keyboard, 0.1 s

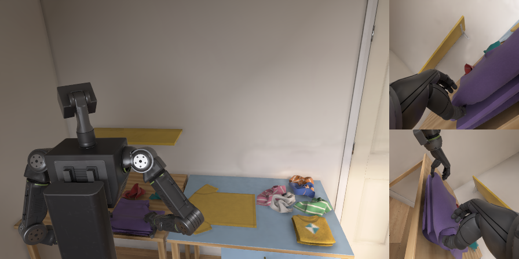R -294 1036 1265, -13 87 48, -71 -42 57, 39, tips 13 13 104, 17 65 105, 3 65 105, -11 66 102, -24 67 92. L -531 1039 1309, -3 78 63, -9 63 -77, 40, tips 13 -13 105, 18 -66 105, 3 -65 106, -11 -66 102, -23 -67 92. Base. Camera 1906, -2 36 93, 100 5 0

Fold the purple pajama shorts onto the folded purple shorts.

R> d3 r7 s2 k1 e1 L> a1 r5 s5 k1 x1
